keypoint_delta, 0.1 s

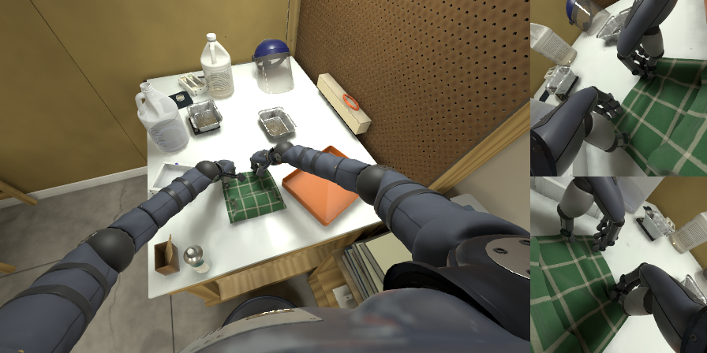R -24 727 529, 0 100 1, -76 0 66, 0, tips 15 54 119, 24 51 124, 4 54 123, -13 52 122, -27 53 109. L -142 716 483, 0 100 1, -19 1 -98, 35, tips 15 -22 124, 21 -72 126, 4 -72 125, -13 -73 122, -28 -74 110. Base. Head -15 55. Camera 1601, 0 82 57, 100 0 0

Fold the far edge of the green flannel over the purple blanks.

R500501500501501500501501500t504517489i496487494m500495498r500500500l500500500 L500509502499500495501500504t500500500i500500500m500500500r500500500l500500500 B500500500
